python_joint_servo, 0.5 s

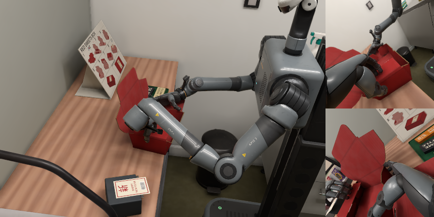R joints -7 33 -17 116 73 -31 48, 519 -100 64, 9 98 -18, 97 -13 -21, 96, tips 18 -37 106, 32 131 106, 6 131 107, -21 131 104. L joints 28 29 -13 97 82 -94 -60, 537 115 87, -1 -19 -98, 13 97 -18, 41, tips 17 -18 123, 26 -75 125, 6 -76 124, -15 -75 121. Torso joints 661. Base. Camera 389 1146 931, 8 -82 -56, -99 -14 6
right.servo_j([-0.131, 0.572, -0.296, 2.020, 1.270, -0.540, 0.833])
right.gripper.move(0.096)
right.move_thumb(0.018, -0.037, 0.106)
right.move_index(0.032, 0.131, 0.106)
right.move_middle(0.006, 0.131, 0.107)
right.move_ring(-0.021, 0.131, 0.104)
left.servo_j([0.491, 0.498, -0.235, 1.693, 1.423, -1.635, -1.051])
left.gripper.move(0.041)
left.move_thumb(0.017, -0.018, 0.123)
left.move_index(0.026, -0.075, 0.125)
left.move_middle(0.006, -0.076, 0.124)
left.move_ring(-0.015, -0.075, 0.121)
torso.move(0.661)
base.move(0.000, 0.000, 0.000)

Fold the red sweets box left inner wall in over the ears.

right.servo_j([-0.100, 0.563, -0.299, 1.960, 1.374, -0.493, 0.669])
right.move_thumb(0.015, -0.037, 0.106)
right.move_index(0.032, 0.128, 0.108)
right.move_ring(-0.020, 0.131, 0.103)
left.servo_j([0.497, 0.495, -0.251, 1.680, 1.410, -1.634, -1.046])
left.gripper.move(0.044)
left.move_middle(0.006, -0.083, 0.128)
